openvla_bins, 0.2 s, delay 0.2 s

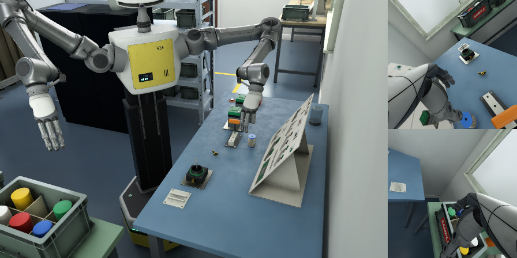R -462 25 1038, 4 85 53, 44 46 -77, 104, tips 9 -10 133, 25 112 135, 7 113 135, -11 113 131. L 234 -19 1352, 4 85 52, 38 -49 78, 68, tips 12 -9 134, 26 -93 136, 7 -93 135, -11 -44 71. Base. Camera 841, -4 -85 -53

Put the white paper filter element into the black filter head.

128 129 128 128 128 128 255 128 128 128 128 128 128 128 128 128 128 128 128 131 134 134 128 128 128 168 128 128 128 128 128 128 128 128 128 128 128 128 128 128 128
